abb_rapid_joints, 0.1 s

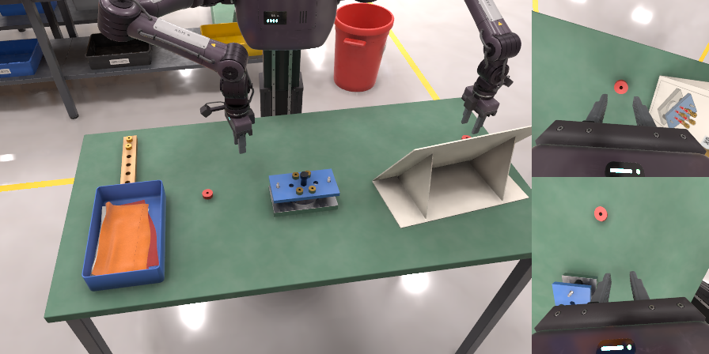R joints 98 42 -117 127 -68 -8 63, 340 -145 999, 0 0 -100, -95 -32 0, 33. L joints 81 111 -114 94 -58 1 -1, 206 606 935, 0 0 -100, 96 28 0, 46. Torso joints 864. Base. Camera 1329 -88 1872, -70 1 -72, 3 100 -1
T_ROB_R: MoveAbsJ [98.1,41.7,-117.4,126.6,-68.4,-7.9,63.1], vmax, fine, tool0;
T_ROB_R: g_MoveTo 33.3;
T_ROB_L: MoveAbsJ [81.4,111.2,-113.6,94.4,-58.3,0.9,-1.1], vmax, fine, tool0;
T_ROB_L: g_MoveTo 45.6;
Set_torso [863.5];
Set_base [0.0,0.0,0.0];

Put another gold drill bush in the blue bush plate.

T_ROB_R: MoveAbsJ [98.7,51.8,-119.9,130.8,-68.6,-10.6,64.7], vmax, fine, tool0;
T_ROB_L: MoveAbsJ [81.4,111.0,-113.8,94.3,-58.1,0.9,-1.1], vmax, fine, tool0;
Set_base [-0.2,0.1,0.0];
